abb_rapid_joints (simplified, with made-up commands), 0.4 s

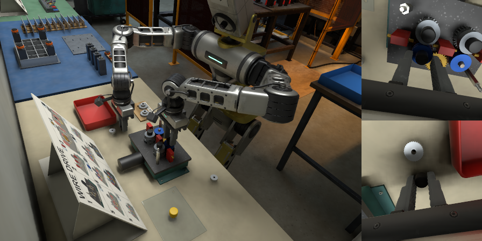R joints 91 31 -101 92 -90 79 -110, 470 -118 840, 1 0 -100, -14 -99 0, 20. L joints 108 34 -105 104 104 -82 59, 425 117 929, 0 0 -100, -15 -99 0, 31. Torso joints 346. Base. Camera 857 584 1517, -56 -55 -62, -75 65 10
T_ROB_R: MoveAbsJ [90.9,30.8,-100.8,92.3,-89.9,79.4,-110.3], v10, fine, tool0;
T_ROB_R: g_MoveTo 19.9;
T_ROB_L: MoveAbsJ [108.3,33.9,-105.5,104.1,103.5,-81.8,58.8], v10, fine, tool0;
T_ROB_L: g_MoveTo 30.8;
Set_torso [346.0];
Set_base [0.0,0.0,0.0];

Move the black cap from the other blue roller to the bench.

T_ROB_R: MoveAbsJ [90.4,30.5,-101.0,92.0,-90.3,79.0,-110.4], v20, fine, tool0;
T_ROB_R: g_MoveTo 0.0;
T_ROB_L: MoveAbsJ [107.4,33.9,-105.9,104.3,102.6,-81.1,59.0], v20, fine, tool0;
